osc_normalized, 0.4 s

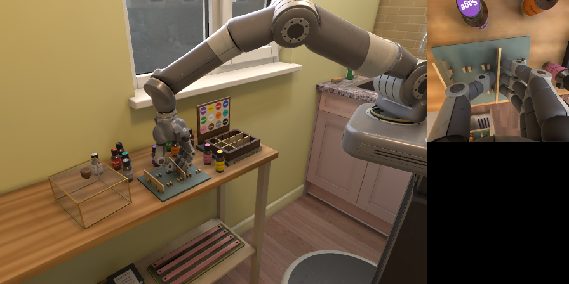R 631 331 43, -4 -9 -100, -40 -91 10, 6, tips 0 -16 176, 30 13 178, 0 13 178, -30 13 178. Base. Camera 64 930 543, 51 -73 -45, -83 -56 -1

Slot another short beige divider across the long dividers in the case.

[0.000, 0.000, 0.000, 0.000, 0.000, 0.000, 1.00, 0.000, 0.024, -0.005, 0.000, -0.024, 0.000, 0.000, -0.026, -0.004, 0.000, -0.023, -0.005, 0.000, 0.000, 0.000]
